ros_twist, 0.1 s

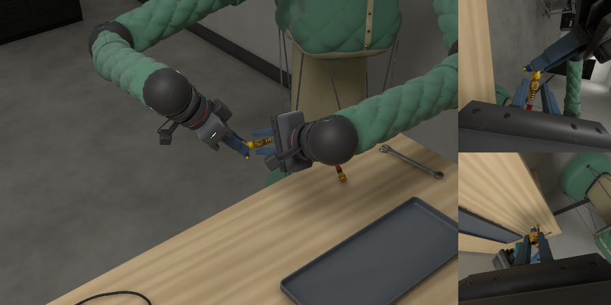R 805 -374 992, -18 63 -76, -96 -27 0, 15. L 794 -331 990, -69 -56 -47, -48 -13 87, 27. Camera 1721 -398 1663, -80 0 -60, 4 100 -5

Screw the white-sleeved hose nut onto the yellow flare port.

right_twist: {linear: {x: 0.000, y: 0.000, z: 0.000}, angular: {x: 0.00, y: 0.00, z: 0.00}}
right_gripper: {position: 0.000}
left_twist: {linear: {x: -0.001, y: -0.002, z: -0.006}, angular: {x: -0.29, y: 1.01, z: -0.02}}
left_gripper: {position: 0.027}
